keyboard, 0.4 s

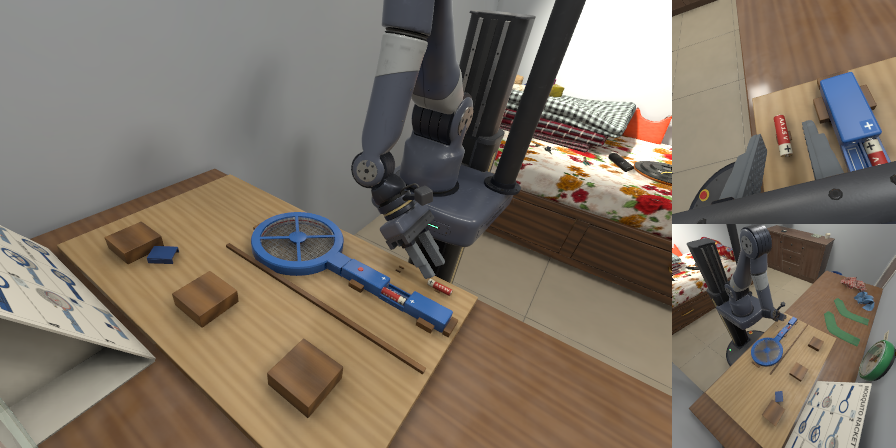R 217 454 527, 57 70 -43, -60 0 -80, 38. Camera 528, 4 57 82, 100 -6 0

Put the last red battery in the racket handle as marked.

> d10 f8 w3
